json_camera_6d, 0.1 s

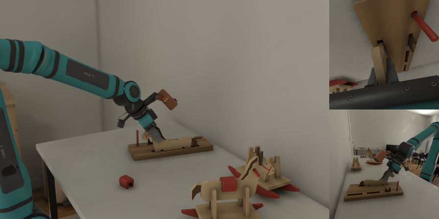R -26 111 1547, 51 76 41, -31 -29 91, 12. Camera 1410, 0 -95 -30
{"arm": {"position": [-0.026, 0.111, 1.547], "rotation": [-0.804, 0.588, -0.088, -0.308, -0.285, 0.908], "gripper": 0.012}}

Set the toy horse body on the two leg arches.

{"arm": {"position": [-0.025, 0.090, 1.539], "rotation": [-0.803, 0.589, -0.088, -0.308, -0.284, 0.908], "gripper": 0.000}}
